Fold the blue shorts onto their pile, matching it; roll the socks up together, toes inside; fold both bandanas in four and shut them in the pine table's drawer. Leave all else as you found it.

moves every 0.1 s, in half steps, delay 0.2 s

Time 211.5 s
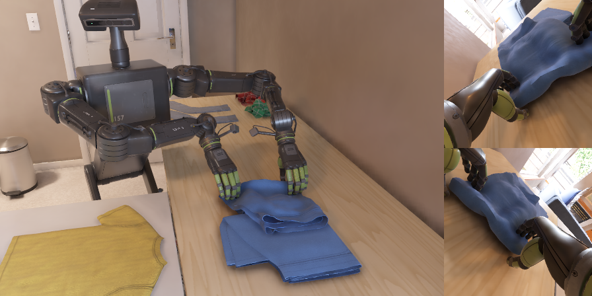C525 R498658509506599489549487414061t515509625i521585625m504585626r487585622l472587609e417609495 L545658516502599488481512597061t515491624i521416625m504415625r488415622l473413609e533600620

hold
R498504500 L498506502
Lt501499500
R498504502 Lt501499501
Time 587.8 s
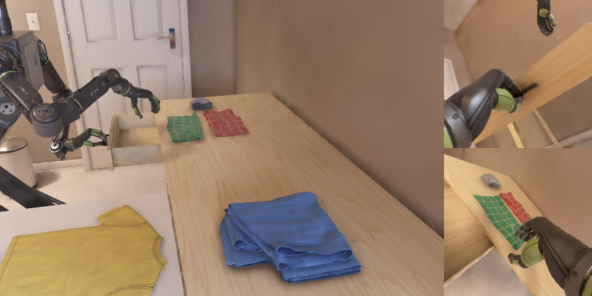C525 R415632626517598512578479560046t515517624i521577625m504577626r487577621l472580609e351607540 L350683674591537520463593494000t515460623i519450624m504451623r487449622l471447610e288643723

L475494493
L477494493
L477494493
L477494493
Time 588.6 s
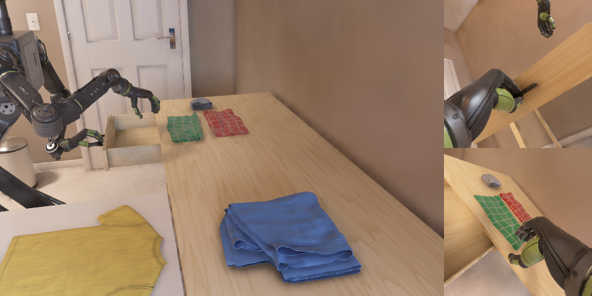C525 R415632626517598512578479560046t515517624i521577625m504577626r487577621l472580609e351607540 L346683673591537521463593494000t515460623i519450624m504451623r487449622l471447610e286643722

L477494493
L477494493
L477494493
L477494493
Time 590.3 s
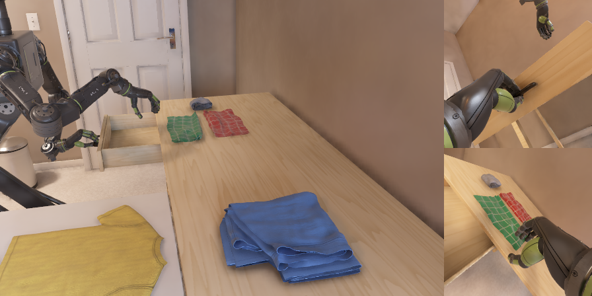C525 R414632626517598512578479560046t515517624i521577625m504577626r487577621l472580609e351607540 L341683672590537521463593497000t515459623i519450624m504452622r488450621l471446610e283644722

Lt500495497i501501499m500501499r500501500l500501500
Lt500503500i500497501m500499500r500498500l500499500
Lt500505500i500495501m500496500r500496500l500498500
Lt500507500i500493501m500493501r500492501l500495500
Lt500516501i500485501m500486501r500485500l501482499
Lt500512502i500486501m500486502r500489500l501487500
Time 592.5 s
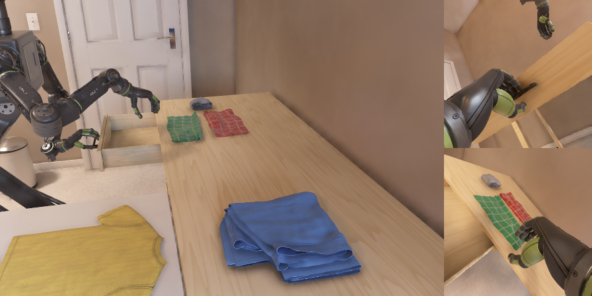C525 R414632626517598512578479560046t515517624i521577625m504577626r487577621l472580609e351607540 L341683672590537521463593495029t515475624i521431626m504431625r487430621l473428610e283644722

hold
hold
Rt500501500i500499500l500499500 L496498501t500501500m500498500r500499500l500499500
R500498502 L484494497t500507500i500493499m500492500r500493500l500493500
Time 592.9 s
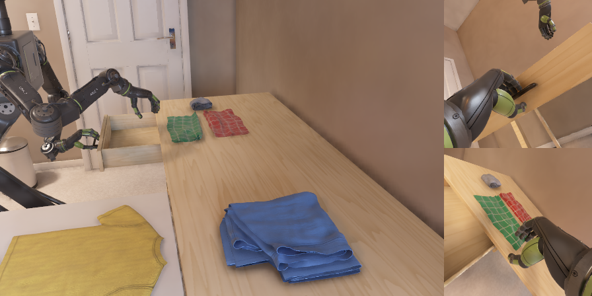C525 R414632626517598512578479560046t515517624i521577625m504577626r487577621l472580609e351607540 L341683672591537520463593493029t515475624i521431626m504431625r487430621l473428610e283644721

R500498502500498500500 L471492492e478502499
R500498502500496502500 L469492492i500495500e471504500
R500498500500496502500 L475492495e473502501
R502498500500494500500 L480490498e479500504
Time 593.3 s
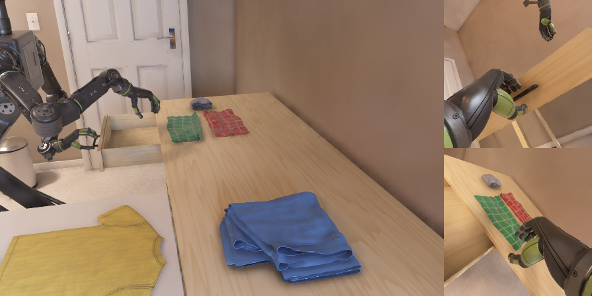C525 R415632626516598513577479560045t515517624i521577625m504577626r487577621l472579609e351607540 L337682671591537520463593493042t515481624i521425625m504424625r487424621l473422610e281644721

R504498503498492502500 L484484499500502502500e480496510
R505498503497486504500 L494468501498508510500e480486535
R507496508497480504500 L504448503496512518500
R506498509495478503500 L511436506496514520500
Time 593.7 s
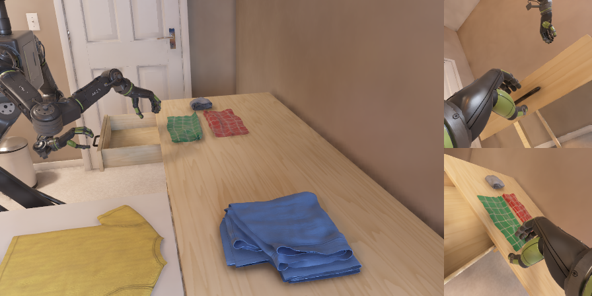C525 R415632626514598512574481565045t515517624i521577625m504577626r487577621l472579609e352606540 L333680670590539519462592494044t515482624i521424626m504423625r487423621l473422610e276644722

R506498511498480502500 L515432507496514518500
R508498512498480502500 L519434508496514518500
R510498512497480504500 L523436507498516518500
R508498512497482504500 L525448507500520520500
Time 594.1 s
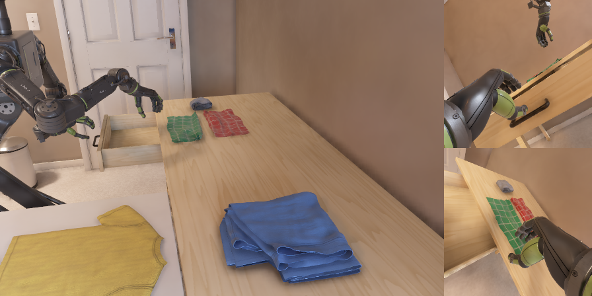C525 R417632628510599512564484576045t515517624i521577625m504577626r487577621l472579609e354605542 L336667671585552509448586496044t515482624i521424626m504423625r487423621l473422610e275638735

R504498511498482502500 L527464508504524521500
R502500511496484501500 L531474507506528520500e528444553
R503500513496484501500 L536474503506528520500e533442550
R503502513498486502500 L544474503506528522500e534440544
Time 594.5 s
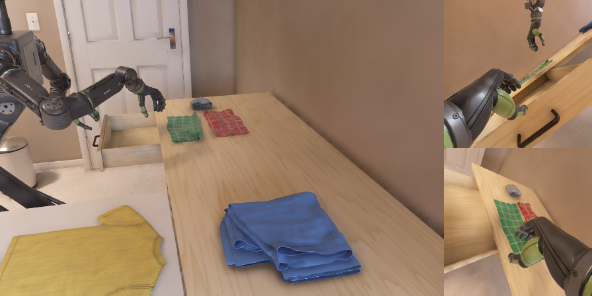C525 R418632630507599511553487584045t515517624i521577625m504577626r487577621l472579609e357603546 L341657671576564497436576506044t515482624i521424626m504423625r487423621l473422610e277628747

R503502513498486500500 L549476502506528522500
R503502515498484500500 L553476499506528522500
R503504517498484502500 L554478497506528522500
R505506517498486502500 L556480497505528524500
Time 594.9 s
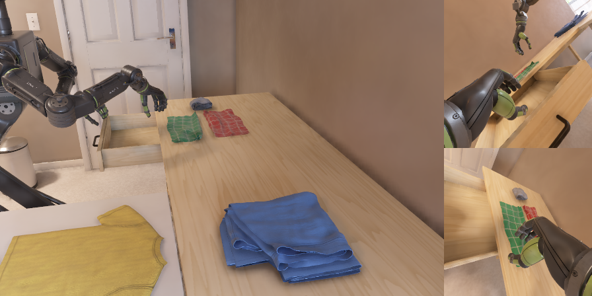C525 R420633633505599509543489590045t515517624i521577625m504577626r487577621l472579609e360603550 L350653671563576485428565524044t515482624i521424626m504423625r487423621l473421610e285615757

R505506515498486502500 L556482497505528524500
R503506517498484502500 L555484493506528522500e562434509
R503506517498484502500 L551488490506528522500
R503506517496486499500 L547490489508530518500
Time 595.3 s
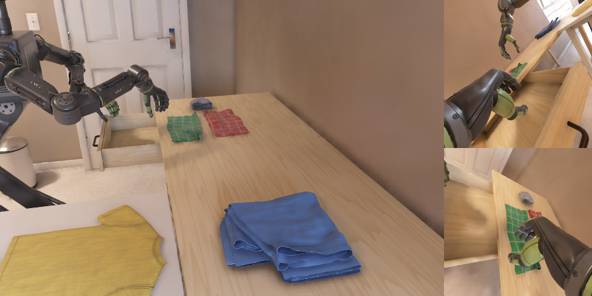C525 R421635637503600508532492594045t515517624i521577625m504577626r487577621l472579609e363603555 L362649670546586477426551543044t515482624i521424626m504423625r487423621l473421610e294603761

R501506516496486499500 L541490488512530513500
R501506516498486500500 L537492487514530509500
R500510518498484500500 L538494483516532510500
R500512518498484500500 L541494480516532510500
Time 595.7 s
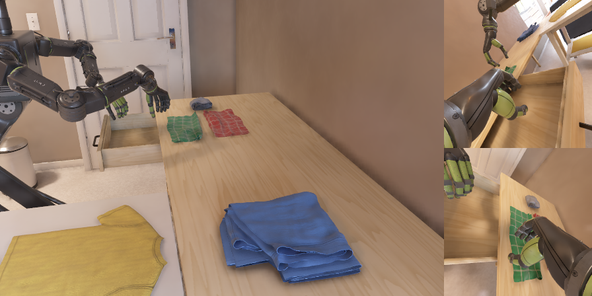C525 R421637641502600506522494597045t515517624i521577625m504577626r487577621l472579609e365602561 L371648667530592476432539563044t515482624i521424626m504423625r487423621l473421610e309589760

R502514519498486500500 L541492478516530510500
R502514519498486500500 L540492476514530509500
R500516520496486499500 L540492476515532507500
R500516520496486499500 L540492474517532508500
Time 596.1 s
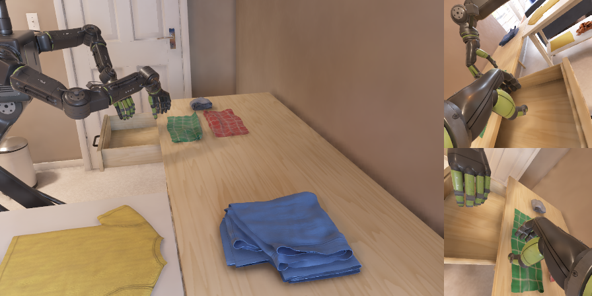C525 R422641645501600504509496599045t515517624i521577625m504577626r487577621l472579609e367602569 L380648662517597482449524583044t515482624i521424626m504423625r487423621l473421610e330564745

R499518522498486502500 L539492471516532510500
R499518522498484502500 L539492467514532509500e545458385
R499518522498484500500 L538494465515532507500e534492407
R501518525498486498500 L536498465517532508500e530512416
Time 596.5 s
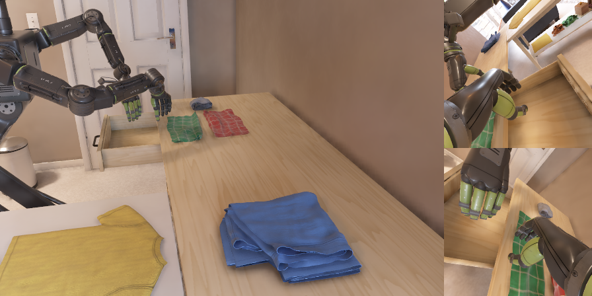C525 R422645649500600502500498600045t515517624i521577625m504577626r487577621l472579609e369602575 L388647658508599489467513593044t515482624i521424626m504423625r487423621l473421610e341550726

R499520524498488500500 L532498466516528510500e526522426
R497512516498492500500 L517498479509518506500
L504498493
hold
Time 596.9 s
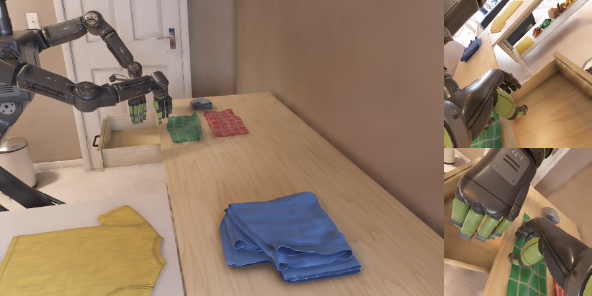C525 R423649654500600501490499599045t515517624i521577625m504577626r487577621l472579609e370601583 L395647651500600500488500599044t515482624i521424626m504423625r487423621l473421610e347550707

hold
hold
hold
B506500500
B516500500
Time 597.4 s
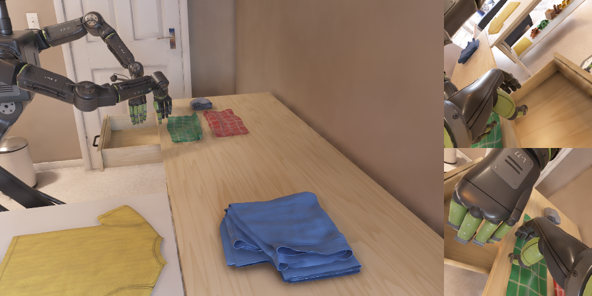C525 R423649654500600500489500599045t515517624i521577625m504577626r487577621l472579609e370601584 L395647651500600500489500599044t515482624i521424626m504423625r487423621l473421610e348551706

B528501500
R505502503 B538501500
B545501500
B548501500
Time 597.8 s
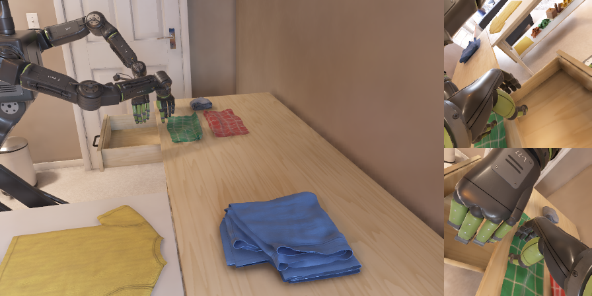C525 R428649655501600500489500599045t515517624i521577625m504577626r487577621l472579609e375601586 L400647652501600500489500599044t515482624i521424626m504423625r487423621l473421610e354551707

B548502500
B545502501
B540501501
B531500500
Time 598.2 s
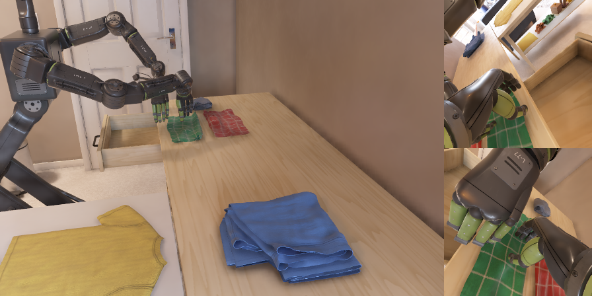C525 R449650661500600500489500599045t515517624i521577625m504577626r487577621l472579609e395601591 L421648657500600500489500599044t515482624i521424626m504423625r487423621l473421610e373551712

B521500500
B510500500
hold
hold
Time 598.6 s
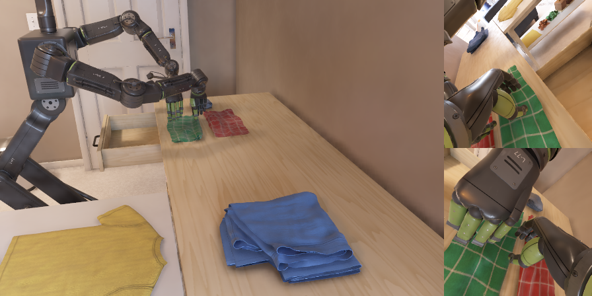C525 R463650664500600500489500599045t515517624i521577625m504577626r487577621l472579609e409601594 L435647661500600500489500599044t515482624i521424626m504423625r487423621l473421610e386550716

hold
hold
hold
hold
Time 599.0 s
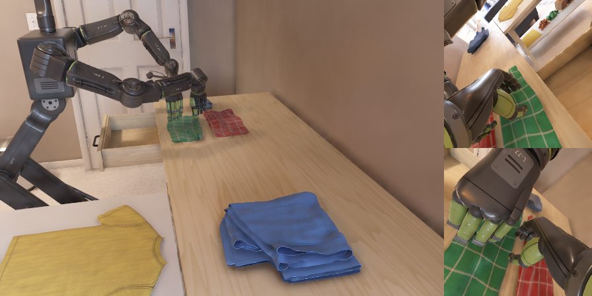C525 R462649664501600500489500599045t515517624i521577625m504577626r487577621l472579609e409601594 L434647660500600500489500599044t515482624i521424626m504423625r487423621l473421610e387550716

hold
hold
hold
R496506499 L498506500
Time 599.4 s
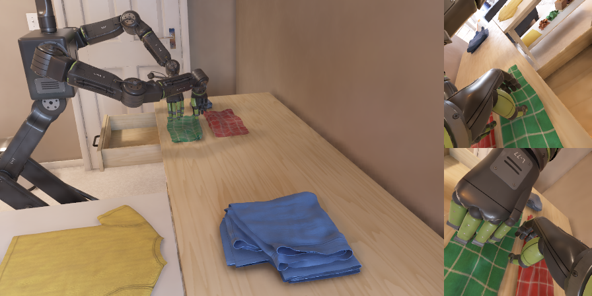C525 R463649664500600500489500599045t515517624i521577625m504577626r487577621l472579609e409601594 L435647661500600500489500599044t515482624i521424626m504423625r487423621l473421610e387551716

R498514500500498500500 L498514500500498500500
R498518500 L496518499e505524507
R496518499500498500500 L496518499500498500500e504526511
R496518499 L496516501e505524507
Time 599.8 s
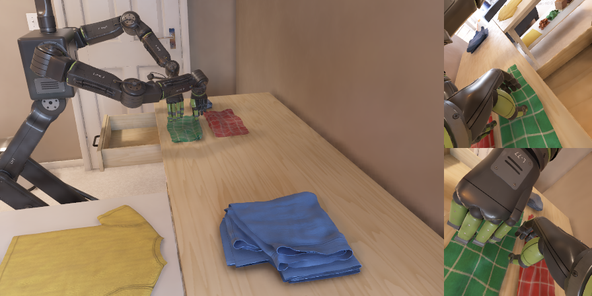C525 R462651664500600500489500599045t515517624i521577625m504577626r487577621l472579609e409601595 L435649661500600500488500599044t515482624i521424626m504423625r487423621l473421610e387552716

R496516499500498500500 L496514499500498500500e504520503
R496516499 L496516499e504522503
R496516497500498500500 L498518500500498500500e503524505
R496518497498496500500 L498516500e504522503
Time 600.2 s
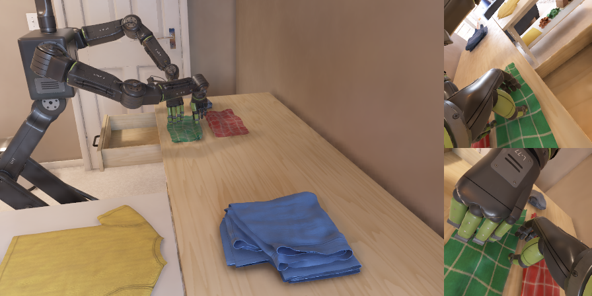C525 R462655664500600500487500599045t515517624i521577625m504577626r487577621l472579609e408603596 L434653660500600500487500599044t515482624i521424626m504423625r487423621l473421610e388556718

R498516500 L496514499500498498500e504520503
R496510499 L496510499
R496500499
hold
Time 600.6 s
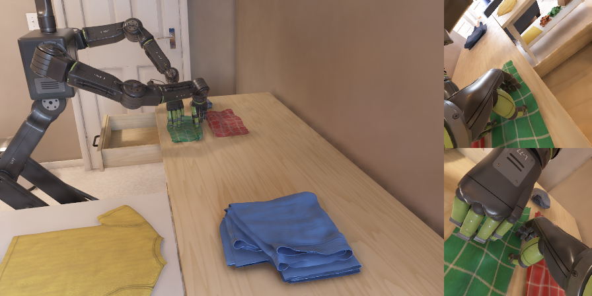C525 R462659663500600500485500599044t515517624i521577625m504577626r487577621l472579609e408603598 L435657660500600500486500599044t515482624i521424626m504423625r487423621l473421610e388560719

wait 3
R498496502
hold
hold
R496498501
hold
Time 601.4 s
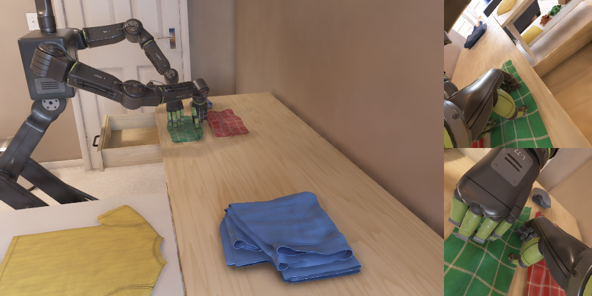C525 R462660663500600500485500599044t515517624i521577625m504577626r487577621l472579609e408604598 L434657660500600500485500599044t515482624i521424626m504423625r487423621l473421610e388561719

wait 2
R498500500 L498500502
R498504500 L498504502
R498506502 L498506502
R496506499 L498506500
R496506499 L498508500
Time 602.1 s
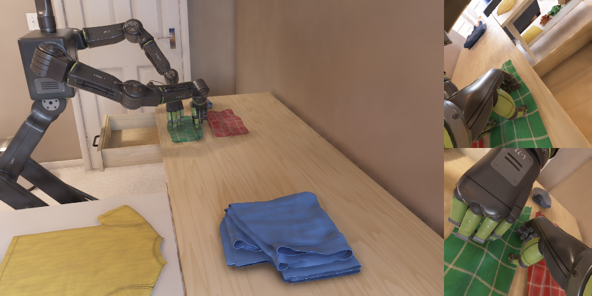C525 R462660663500600500485500599044t515517624i521577625m504577626r487577621l472579609e408604598 L434658660500600500485500599044t515482624i521424626m504423625r487423621l473421610e388561719

R496508499 L498508500
R496510499500500500500 L498508502i500499500
L498510502
R498512500
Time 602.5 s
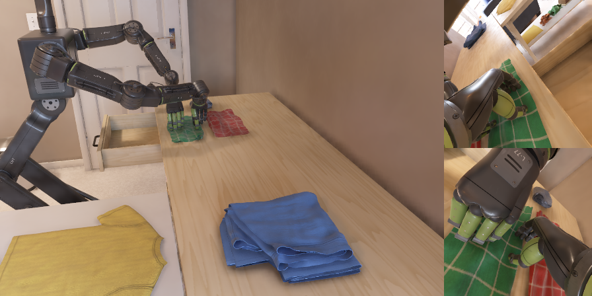C525 R462661664500600500485500599044t515517624i521576625m504576625r487577621l472579609e408604599 L434659660501600500485500599043t515482624i521425625m504423625r487423621l473421610e389562719

hold
R496510497 Li501498500
L498508502
Li500497501
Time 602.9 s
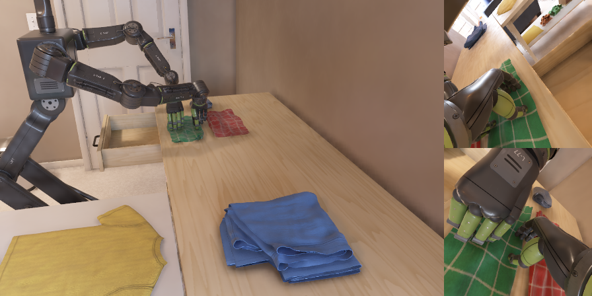C525 R462661664500600500485500599044t515517624i521576625m504576625r487577621l472579609e408604599 L434659660501600499485501599043t515483624i521425625m504424625r487423621l473421610e389563719

Lm499500501
Ri500501500 Lt500501501i500497501
Rt499501500
hold
Lt500501500
Rt500505500i500495500m500496500r500495500l500495500 Lt500494500i500504500m500506500r500505500l500503500
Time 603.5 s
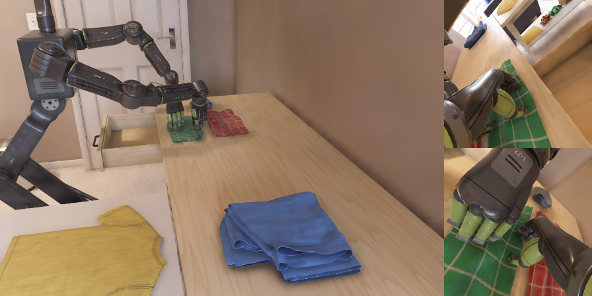C525 R462661664500600500485500599044t515517624i521576625m504576625r487577621l472579609e408604599 L434659660501600499485501599043t515482625i521425625m504424626r487423621l473421610e389563719

Rm500495500 L498508502500500502500i500505500
Ri500495500l500495500 Lr500505500l500503500
Rt500505500i500495500m500495500r500496500l500495500 L495508503500500500500t500494500i500505500m500506500r500505500l500503500
Ri500495500m500495500r500496500l500495500 Lt500494500i500505500m500506500r500505500l500503500
Rt499500500i500495500r500496500l500495500 Lt500493499i500505500m500506500r500505500l500504500
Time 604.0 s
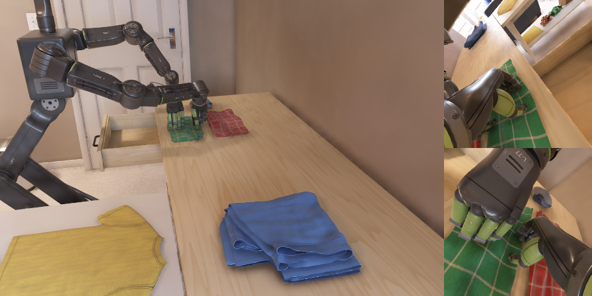C525 R462661664500600500485500599039t515519624i521572625m504572625r487573621l472574609e408604599 L435659660500600499485501599036t515479625i521428625m504429626r487428621l473424610e389563719

R496510499502500500500t500499500i500495500m500495500r500496500l500495500 L498508502498502500500t500493499i500505500m500506500r500505500
Ri500495500m500495500r500496500l501495500 Lt501493500i500505500m500506500r500505500l500504500
Ri500495500m500495500r500496500l501495500 Li500505500m500506500r500505500l499504500
Ri500494500m500495500r500496500l500495500 Lt500495500i500505500m500506500r500505500l499504500
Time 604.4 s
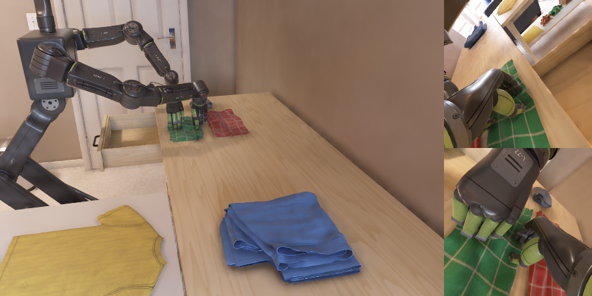C525 R462661664500600500485500599034t515518624i521567625m504567625r487568621l472567609e408604599 L434659660501600499485501599024t514474624i521434625m504436626r487435621l473428610e389563719

Rt500501500i500494500m500495500r500496500l500495500 L496508501498500502500t500494500i500505500m500506500r500505500l500506500
R499510496i500494500m500495500r500496500l500495500 Lt500493500i500505500m500506500r500505500l500506500
R499510496502500500500i500494500m500495500r500496500l500495500 Lt501493500i500505500m500506500r500505500l500506500
Ri500494500m500495500r500496500l500495500 Lt501492499i500505500m500506499r500505500l500506500
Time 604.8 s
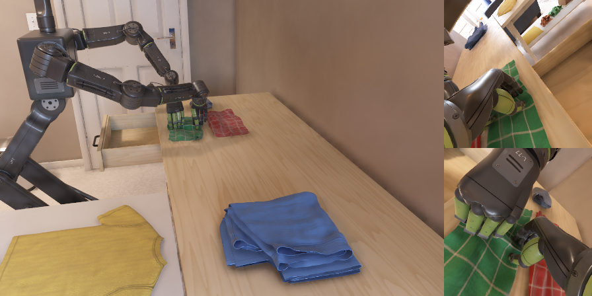C525 R462661664501600501485499599027t515518624i521560626m504559625r487562621l472560609e408604599 L434659660501600498485502599011t514469625i521441625m504444626r487442621l472435610e389564720

R497510495i500493500m500495500r500496500l500495500 Lt501498499i500505500m500507499r500505500l500506500
Ri500493499m500495500r500496500l500495500 L496508499498500500500i500506500r500505500l500506500
R497510495502500502500i500492498m500495500r500495500l500494500 Li500506499r500505500l500506500
Rm500495500r500495500 Lt501495499i500505499m501502499r500504500l500507500
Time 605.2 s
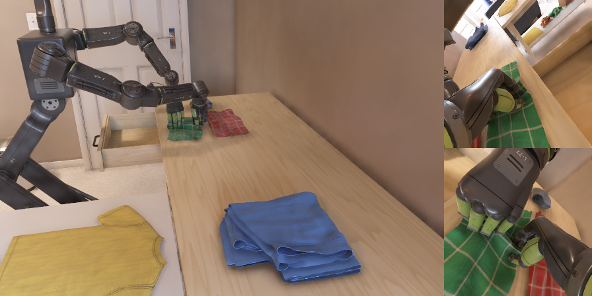C525 R462661664501600502485498599021t515518624i521554626m504554625r487558621l472555609e408605599 L434659660501600498486503599004t514467625i521446626m503449626r487447622l472442610e389564720

Rt500510499m500499499r500492500 L497508504t502481495i499507497m501505498r500503500
R496510497500500500500t502524495i499491496m500496497 Lt504468488i499513494m501508496
Rt503537488i498484492m501492495 Lt505460480i498518490m501512493
Rt504536486i497482491m501490496
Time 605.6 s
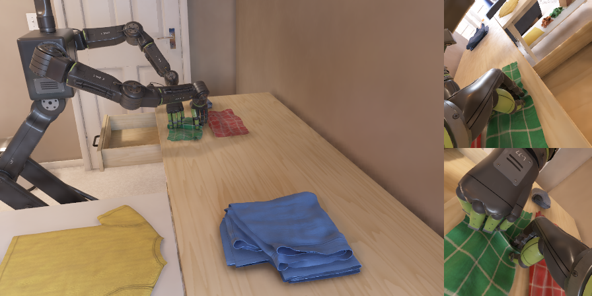C525 R462661664500600502485498599013t515520624i521547625m504549625r487551622l472549609e408605599 L435659660501600497485503599001t514467625i521451625m504451626r487452622l472450610e388564720

Li496518491m501511494
Rt504531487m500490496 L496508501i497519491
Rt504533486
Lm500512494
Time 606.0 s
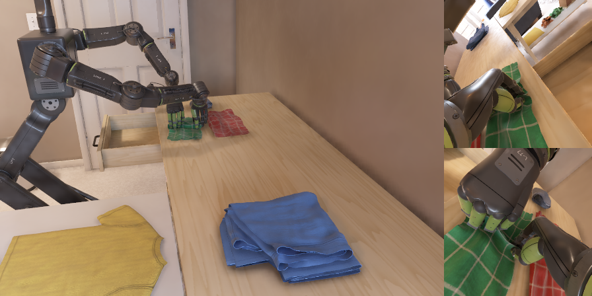C525 R462662664500600502485498599000t516532623i521546624m505546624r487547621l472549609e407605598 L435659660501600497485504599000t515463624i522450625m505452626r487453622l472451610e388564721

Rt504534485 Li498520490
hold
Lt505463481
R498506498 L498506502
R498496498 L498494502
R496484497 L498484502
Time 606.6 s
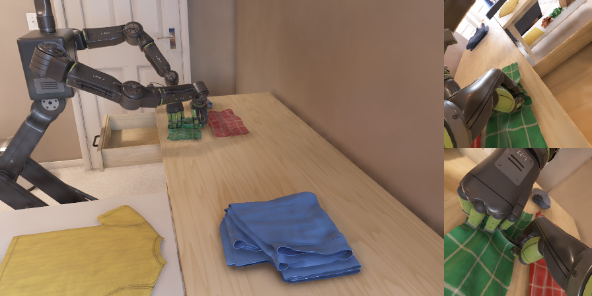C525 R462662664500600503485498599000t516532623i521547624m505546625r487547621l472549609e407605598 L435659660501600497485504599000t515463624i521450625m506452626r487453622l472451610e388564721

R496474499 L496474501e498490510
R496468499 L496468499e495488513
R496466501 L496468499e496488509
R496468499 L496470501e497486505
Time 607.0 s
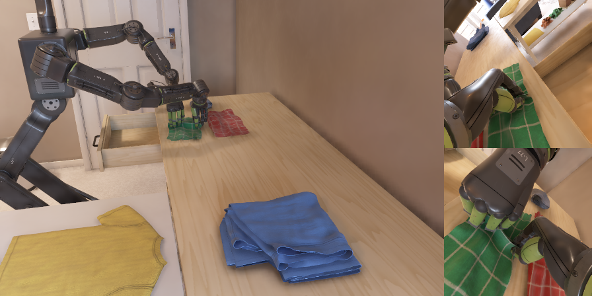C525 R462659663500600502485498599000t516532623i521547625m505547625r487547621l472549609e408604597 L435657660501600497486503599000t515463624i521450625m506452626r487453622l472451610e388562722

R498470500 L498470500e497488505
R498468500 L500468500e497488505
R498470502 L498470500e496490507
R498474502 L498474502
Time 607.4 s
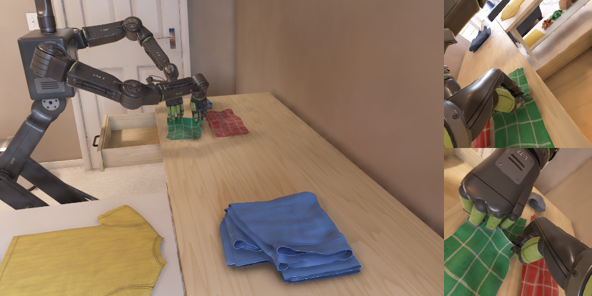C525 R462653663500600502485498599000t516532623i521547625m505547625r487547621l472549609e409602595 L434650660501600497486503599000t515463624i521450625m506452626r487453622l472451610e387558724

R496484501 L498484502
hold
L498498500
hold
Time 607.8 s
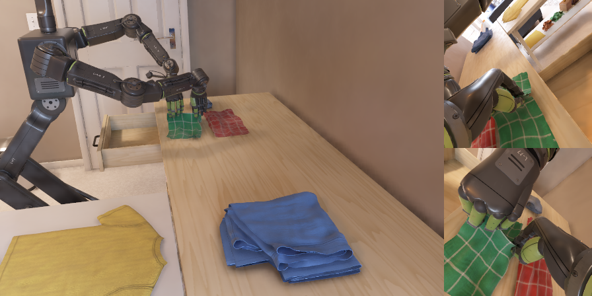C525 R462648664500600502485498599000t516532623i521547625m505547625r487547621l472549609e409601594 L434645660501600497486503599000t515463624i521450625m506452626r487453622l472451610e386556725

R498498500
hold
R498484502 L498486500500498500500
R496468501498498500500 L496470499e494488507
R496456501 L496458499500498500500e493488513
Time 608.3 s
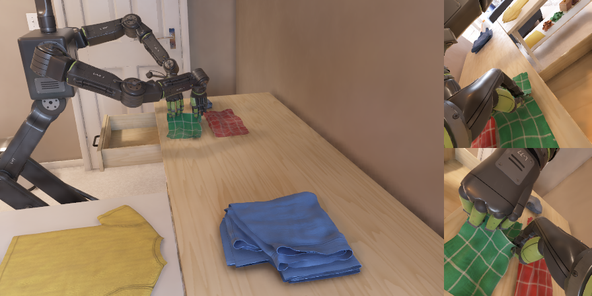C525 R462648664500600502485498599000t516533623i521547625m505547625r487547621l472549609e409601594 L434645660501600497486503599000t515463624i521450625m506452626r487453622l472451610e386556725

R496456501498498500500 L496456499500498502500e493490513
R496456501498496500500 L498456500500496500500e491486514
R496456501 L496458499e492484511
R493456503 L496458499502498500500e492488511
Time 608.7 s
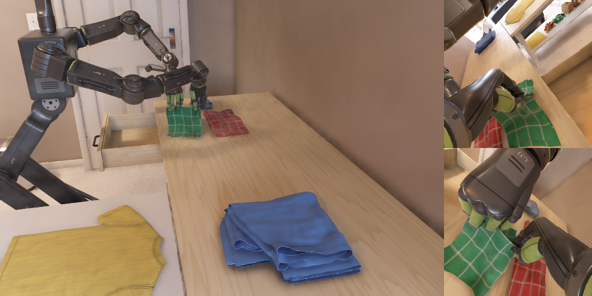C525 R462638664500600501483499599000t516533623i521547625m505547625r487547621l472549609e411596594 L434636660501600497483503599000t515463624i521450625m506452626r487453622l472451610e384551728

R496456501500498500500 L496456497502496502500e491490512
R496458501498496500500 L496458497e494494511
R495456503 L496458499500498500500e491490512
R494458501498498500500 L496458499500498500500e492486507
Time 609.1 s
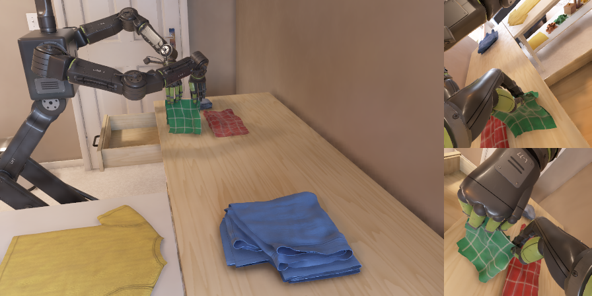C525 R461630664500600501482499598000t516533623i521547625m505547625r487547621l472549609e412593594 L434628659500600498481502598000t515463624i521450625m506452626r487453622l472451610e382549730

R496456501500498500500 L496456499500498500500e491480502
R496468501500498500500 L496468499500498500500e494484499
Le498494498
L498498500
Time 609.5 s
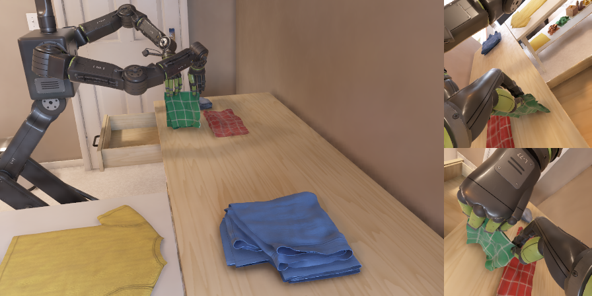C525 R461622664500600500480500598000t516533623i521547625m505547625r487547621l472549609e413589594 L434620659500600498480502598000t515463624i521450625m506452626r487453622l472451610e380545731

hold
R498498500
hold
hold
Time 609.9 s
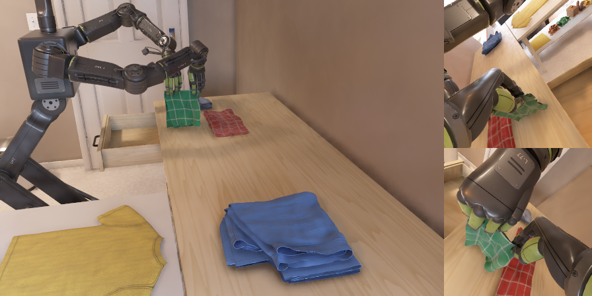C525 R461621665500600500480500598000t516533623i521547625m505547625r487547621l472549609e413588595 L434619659500600498480502598000t515463624i521450625m506452626r487453622l472451610e380544731

hold
hold
hold
hold
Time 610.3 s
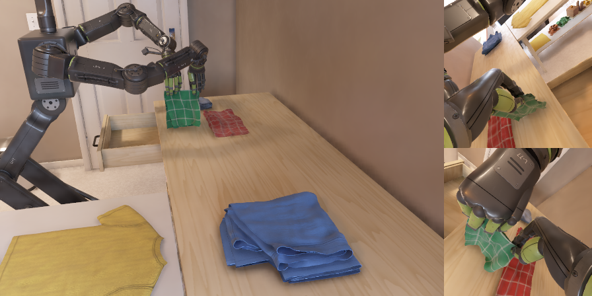C525 R461621665500600500480500598000t516533623i521547625m505547625r487547621l472549609e413588595 L434619659500600498480502598000t515463624i521450625m506452626r487453622l472451610e380544731

hold
hold
hold
hold
